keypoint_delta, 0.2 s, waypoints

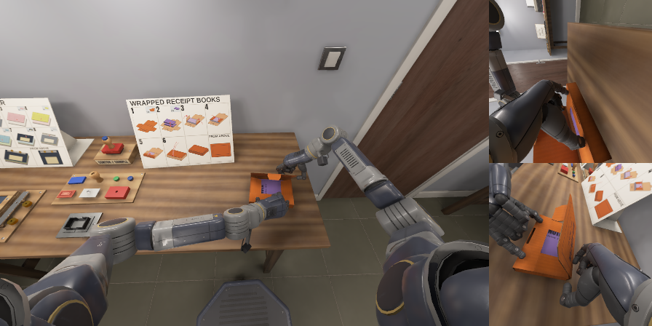R 192 607 427, 1 97 -22, -94 9 32, 28, tips 16 17 106, 16 76 108, 6 44 74, -10 40 66, -21 39 60. L 108 613 323, 9 63 77, -100 2 10, 68, tips 12 10 122, 15 -103 124, 6 -44 74, -10 -40 66, -21 -39 60. Base. Head -4 50. Camera 650, 0 77 64, 100 0 0

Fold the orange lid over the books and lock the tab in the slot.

R497487483501499500509499494t500500500i500499500m500500500r500501500l500500500 L501510501509500497479504501t509499500i508511503m500500500r500500500l500500500 B500500500
